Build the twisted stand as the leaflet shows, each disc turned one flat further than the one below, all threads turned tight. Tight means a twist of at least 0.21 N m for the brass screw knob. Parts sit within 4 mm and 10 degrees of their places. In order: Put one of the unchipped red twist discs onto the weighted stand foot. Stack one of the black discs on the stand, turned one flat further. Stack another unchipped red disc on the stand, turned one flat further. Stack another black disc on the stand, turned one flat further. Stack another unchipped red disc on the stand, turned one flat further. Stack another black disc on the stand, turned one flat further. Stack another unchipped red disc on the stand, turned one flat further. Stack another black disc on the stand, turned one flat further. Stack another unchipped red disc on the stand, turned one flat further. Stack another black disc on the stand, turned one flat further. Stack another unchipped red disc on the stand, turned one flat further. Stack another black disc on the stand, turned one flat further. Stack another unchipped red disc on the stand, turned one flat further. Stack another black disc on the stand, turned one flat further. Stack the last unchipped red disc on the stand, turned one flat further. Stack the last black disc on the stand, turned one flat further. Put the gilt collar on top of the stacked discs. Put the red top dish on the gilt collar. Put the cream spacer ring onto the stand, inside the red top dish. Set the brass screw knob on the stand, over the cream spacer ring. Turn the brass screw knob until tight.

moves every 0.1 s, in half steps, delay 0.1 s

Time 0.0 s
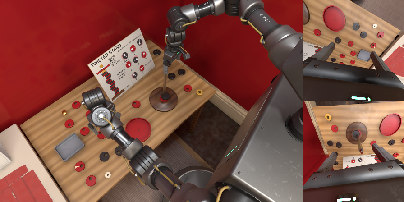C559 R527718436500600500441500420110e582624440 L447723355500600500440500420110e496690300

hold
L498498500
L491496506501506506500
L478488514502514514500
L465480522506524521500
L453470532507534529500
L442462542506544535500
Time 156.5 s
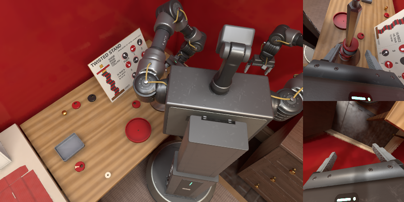C559 R658757455500600500401500516110e695665413 L522751445440570460444500583076e526653458

L516504605506568487500
L512512605506572485500
L509514602504572485500e502494498
L507520598501574484500e476504512
L505524597499574484500e455512522
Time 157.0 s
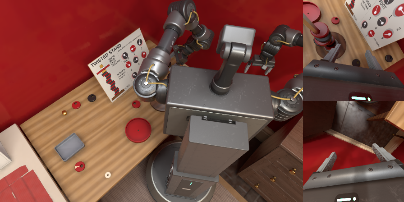C559 R659757455500600500401500516110e695665413 L525753471438578500501501600076e532650456

L502530593497574484500e445512524
L503534589496574487500e430522528
L504540584496574487500e414536533
L504548583494574487500e398550534
L504558581492574489500e393562529
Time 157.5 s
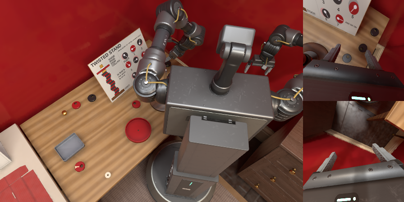C559 R659757455500600500401500516110e695665413 L527761494459586531561501579076e513658463

L505564576492572491500e400570521
L505568566492564491500e411578515
L505572554493556493500e424578507
L502568534493544495500e445574499
L501558518495532497500e463558498
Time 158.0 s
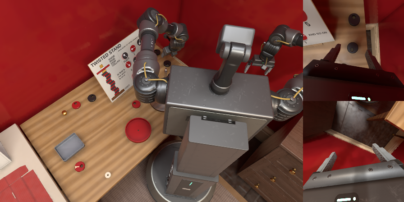C559 R658757455500600500401500516110e695665413 L528778511485591539594501534076e494676466

L499542506500516498500e475546496
L500528502e485534496
L500514500
hold
hold
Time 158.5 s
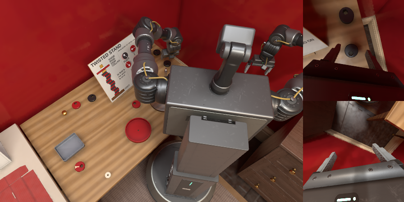C559 R658757455500600500401500516110e695665413 L528786512490591540597500524076e491683465

hold
L500504498500504500500
L500508498500510500500
L499518496500518500500
L499526496500524500500e475518496
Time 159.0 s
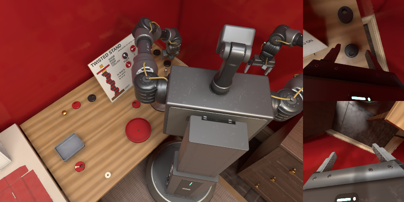C559 R658757455500600500401500516110e695665413 L528787512493591540598500518076e490684465

L501538494500524500500e477536494
L499544496500518500500
L500544498500510500500
L500536500
L502524500
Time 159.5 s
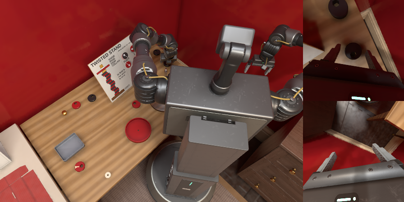C559 R658757455500600500401500516110e695665413 L528798512498591541600500505076e487692464

L500514498
L500506500
hold
L500500500
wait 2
L500500500500500500460
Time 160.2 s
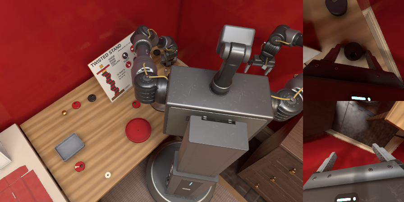C559 R658757455500600500401500516110e695665413 L528800511498591541600500505076e488694463

L500500500500500500460
L500500500500500500460
L500498500500500500460
L500498500500500500460
L500500500500500500490
L499494496500500500490
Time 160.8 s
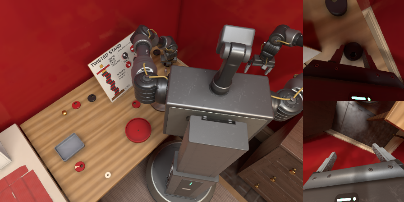C559 R658757455500600500401500516110e695665413 L528800511498591541600500505054e488694463

L501482492500500498490
L499458482500496498500
L497434470500486500500
L494412456498474500500
L489394449498460500500e499434506
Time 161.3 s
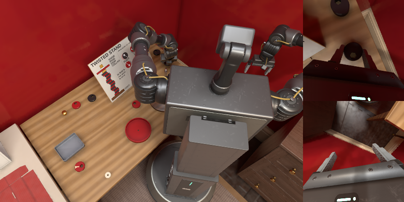C559 R658757455500600500401500516110e695665413 L528790507496591541599499511054e484685464

L486386444498448502500e514430508
Re500504500 L486386442500440502500e538408506
L487388439498436502500e561384502
L487386439498432502500e569358490
L489390437498428502500e571360478
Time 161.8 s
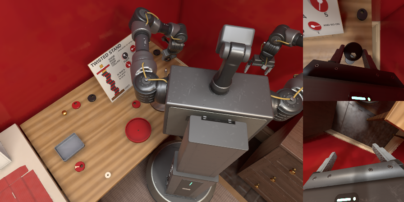C559 R658757455500600500401500516110e695666413 L525761492478591534583499556054e492660465

L491390435498426502500e565366466
L494394432498426502500e552382461
L500396429498424500500e541394456
L504402426498426500500e528402452
L504406420498426500500e514414453
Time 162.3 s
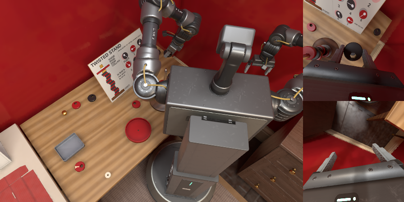C559 R658757455500600500401500516110e695665413 L524734475462591515533499594054e504630455

L501414411498428500500e495428458
L494424404498430500500e481432459
L482442394496432501500e462446466
L474458385496436499500e439466476
L468476386498442498500e427486488
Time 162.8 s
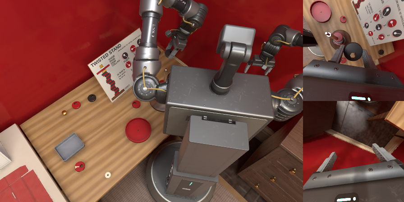C559 R659757455500600500401500516110e695665413 L522715451461591490474499596054e497615446

L468494396498450500500e429504500
L474508421496464501500e445522513
L486518454496478501500
L494520479
L499520492498496500500
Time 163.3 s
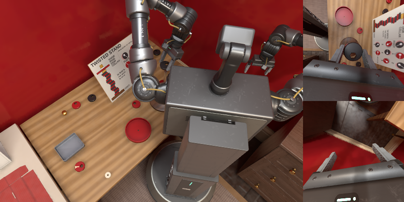C559 R658757455500600500401500516110e695665413 L516716432466591478444500583054e486618448

L500514498
L500508500
hold
hold
hold
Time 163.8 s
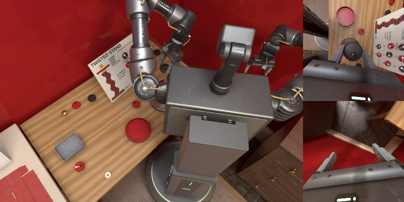C559 R658757455500600500401500516110e695665413 L516718431466591477443500582054e486620449

L500502498
L500506498
L500510500
L500512500
L500512500
L500512500
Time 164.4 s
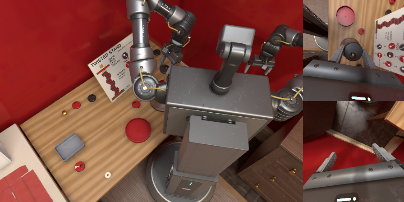C559 R658757455500600500401500516110e695665413 L516721431466591477443500582054e487622450

L500512500
L500512500
L500512500
L500512500
L500510500
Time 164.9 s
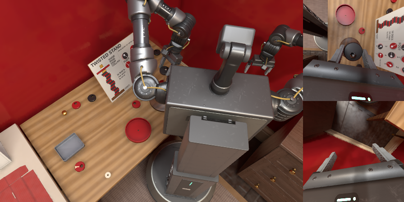C559 R658757455500600500401500516110e695665413 L516724431466591477444500583054e488624452

L500508500
L500506500
L500504500
L500504500
L500506498
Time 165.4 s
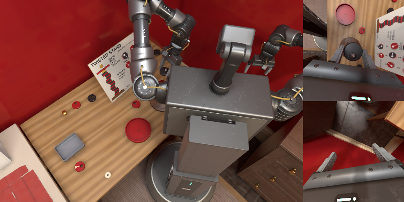C559 R658757455500600500401500516110e695665413 L516726431466591477444500583054e488626453

L500508500
L500512500
L500512500
hold
L500502500
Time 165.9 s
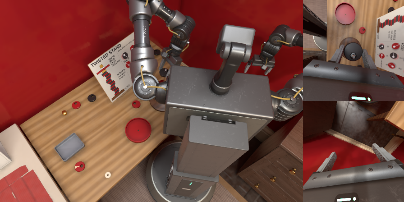C559 R658757455500600500401500516110e695665413 L516728431466591477444500583054e489628454

hold
hold
L500512500500500500509
L500524500
L500540500498500502500
L500546500497500507500
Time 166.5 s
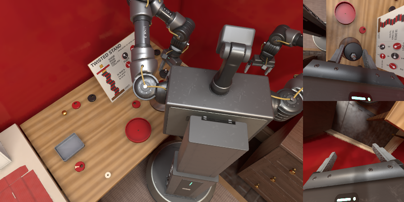C559 R658757455500600500401500516110e695665413 L516732431466591476444500583055e490632456

L500538500490500514500
L502526500485500521500e561530512
L500528500484500525500
L500540500484500525500
L500550500486500523500
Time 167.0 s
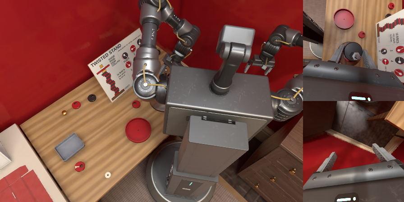C559 R658757455500600500401500516110e695665413 L516742431451580466443500582055e505642460

L500554500487500520509
L500550500489500516500
L500540500490500514500
L500526500495502509500
L500514500497502507521
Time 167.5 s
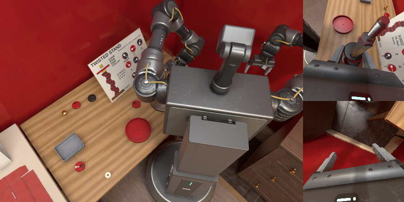C559 R658757455500600500401500516110e695665413 L516753431440569459443500583055e517657462

L500506500498500502500
hold
hold
hold
hold
L507492505
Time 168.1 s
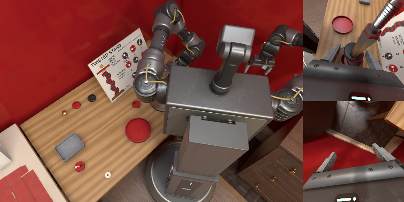C559 R658757455500600500401500516110e695665413 L516754431439568458443500583076e518658462

L516480511500498500500
L530464523500488500500
L538452534500476500500
L530448544500468500500e494456491
L512454549500464500500e490450490
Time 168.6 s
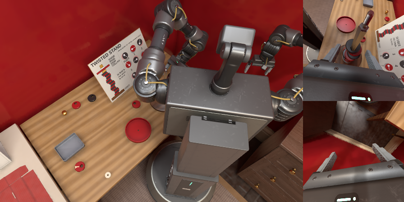C559 R659757455500600500401500516110e695666413 L523744438446568450432500574076e519651460

L481472552500462500500e469468499
L453488555500462500500
L424506554500462500500
L409520546500462500500
L400532530500466500500
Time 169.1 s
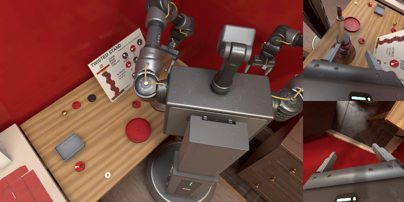C559 R658757455500600500401500516110e695665413 L510742451466568435412500547076e503649462

L400540511500470500500
L408550483500476502500e394548506
L417558464500480502500e388552499
L427564442500484500500
L436568424500486500500
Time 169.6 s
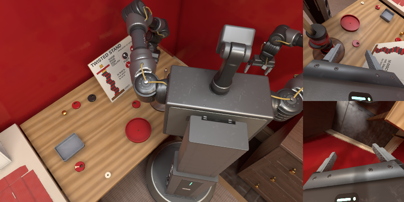C559 R658757455500600500401500516110e695665413 L487756446480567428404500527076e476660463

L446570412500488500500e392564476
L452572411500488500500e397576469
L462576419500490500500e420578469
L470576434500494500500e442580471
L483568458500496500500
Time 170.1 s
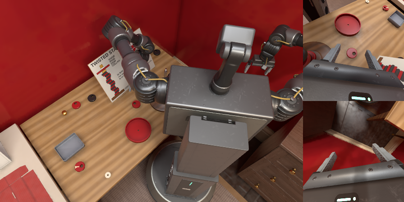C559 R658757455500600500401500516110e695665413 L476775425487567427402500518076e453679456

L492556479
L499542492502498500500
L499528496
L500514498
hold
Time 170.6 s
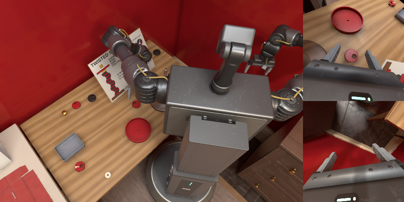C559 R658757455500600500401500516110e695665413 L475785422488567427401500516076e453687455

hold
hold
L500508502
L498520500500498500500e499522496
L498536500e498538490
L498548498500498500500
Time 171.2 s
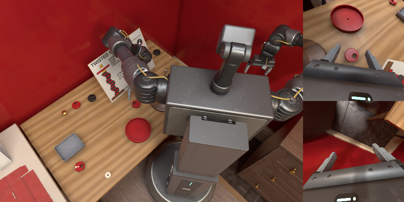C559 R658757455500600500401500516110e695665413 L475788422489567427401500515076e453691454

L498548498500498500500
L500542500
L502530500
L502520500
hold
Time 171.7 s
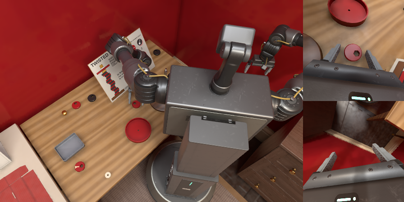C559 R658757455500600500401500516110e695665413 L475798422489567426401500514076e456699453

hold
hold
L500500500500500500460
L500500500500500500460
L500500500500500500460
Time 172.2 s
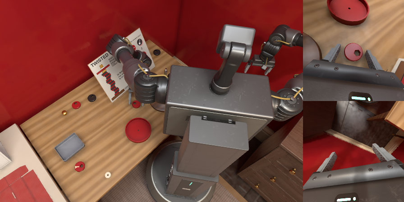C559 R658757455500600500401500516110e695665413 L475799422489567426401500514065e456699453

L500500500500500500460
L500500500500500500490
L500500500500500500490
L500498502500500500490
L501492508
L503482518
L503464528500502500500
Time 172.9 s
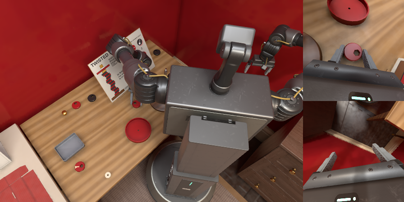C559 R658757455500600500401500516110e695665413 L475798423489567426401500514054e456698454

L506446534500506500500
L504422526500512500500
L504400513500518500500e498424514
L500384502500524500500e500404514
L500378490498528500500e511394514
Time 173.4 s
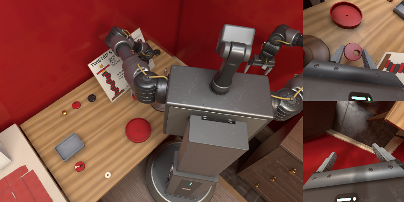C559 R658757455500600500401500516110e695666413 L476779430482568429403500524054e456681457

L500374486498530500500e519390507
L502372486498532502500e529384505
L502374487498534502500e536382500
L507374493498536500500e550378493
L516378497498536500500e563382489
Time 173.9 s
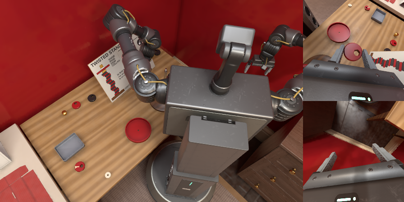C559 R658757455500600500401500516110e695665413 L476747427463568437414500550054e463651457

L527384501498536500500e580378482
L544396507498534500500e592390478
L562410508498532502500
L583428508498532502500
L597444510498532500500e633436473
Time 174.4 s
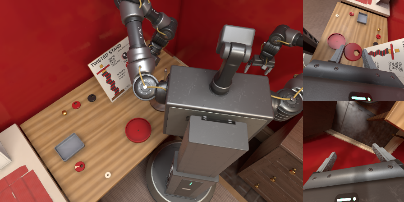C559 R658757455500600500401500516110e695665413 L487720428445567451433499574054e486626452

L609460510498530500500e643446467
L615472507500528500500e636468466
L604488504500522498500e612492477
L582502504500516498500
L547514504498510498500
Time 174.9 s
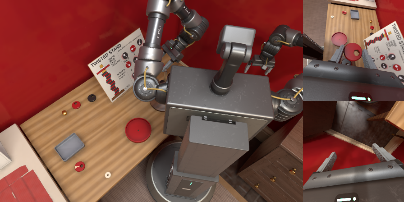C559 R659757455500600500401500516110e695665413 L513712430434567465453499588054e517618446

L523522504500506500500
L507522503
L502518500
hold
hold
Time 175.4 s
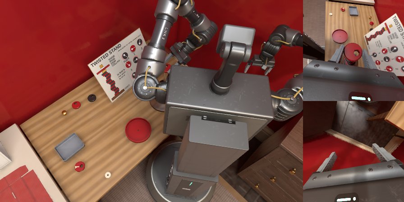C559 R658757455500600500401500516110e695665413 L518717430433567468456500590054e521623447

hold
L500502500
L500508502
L500512502500502500500
L500512500
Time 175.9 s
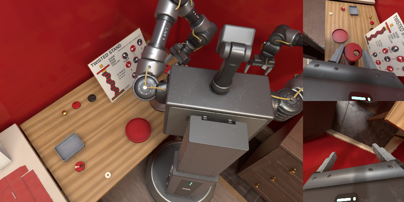C559 R658757455500600500401500516110e695665413 L518719431433567468456500590054e522624448

L500512500
L500512500
L500512500
L502510500
L502512500
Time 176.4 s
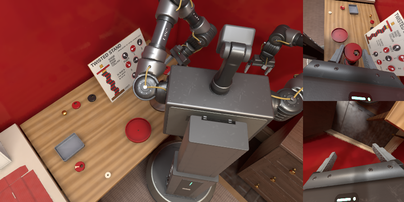C559 R658757455500600500401500516110e695665413 L519722431433567468457500590054e523626449

L500512500
L498510500
L500508500
L500506500
L500506500
